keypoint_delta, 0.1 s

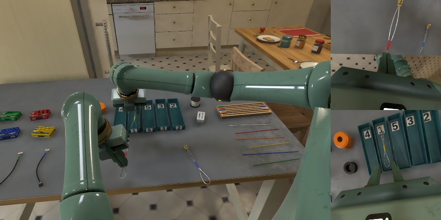R -131 464 648, -6 90 42, 100 2 9, 30. L -129 473 411, 31 95 11, 95 -31 3, 1. Camera 556, -1 58 81, 100 2 0

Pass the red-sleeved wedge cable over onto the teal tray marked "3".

R519495476475496487473505493 L490496497513490516523491512
